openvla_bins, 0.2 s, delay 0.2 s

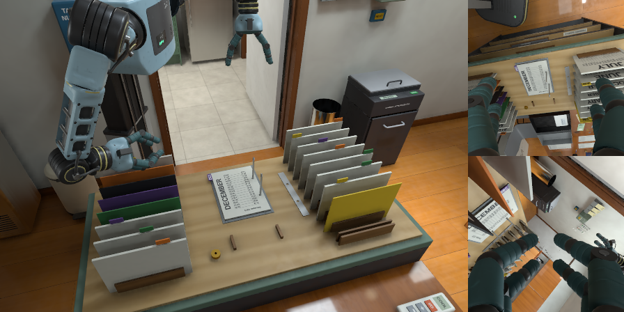R -221 -21 840, 67 -18 72, -27 -96 0, 17, tips 19 -17 131, 19 17 131, -19 16 131, -19 -16 131. L 47 -305 967, 3 89 45, 100 -5 4, 112, tips 19 66 131, 19 -66 131, -19 -66 131, -19 66 131. Base. Camera 768, -2 -76 -65

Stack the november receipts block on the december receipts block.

105 149 108 100 124 130 39 128 128 128 128 128 128 128 128 128 128 128 128 128 128 128 128 128 128 255 128 128 128 128 128 128 128 128 128 128 128 128 128 128 128
